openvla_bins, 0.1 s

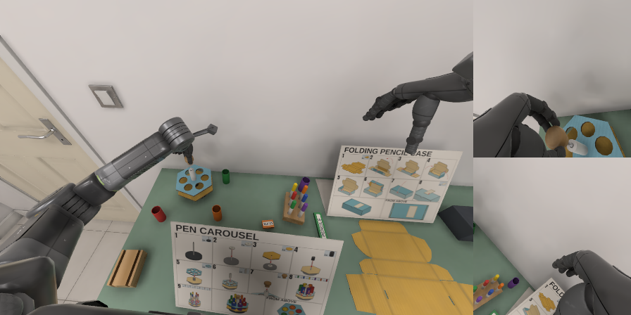R 335 -60 378, 0 69 72, -17 -71 68, 96, tips 15 -12 123, 21 106 124, 4 106 125, -13 107 122, -28 104 102. L -185 2 661, 0 69 72, 41 66 -64, 26, tips 15 -27 124, 24 -67 125, 6 -68 125, -10 -43 56, -22 -42 50. Base. Head 5 46. Camera 690, 0 -69 -72

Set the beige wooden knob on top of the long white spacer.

128 128 128 128 128 128 255 128 128 128 128 128 128 128 128 128 128 128 128 128 128 128 128 128 129 128 128 128 30 128 128 128 128 128 128 128 128 128 128 128 128 128 128 128 128 128 128 128 128
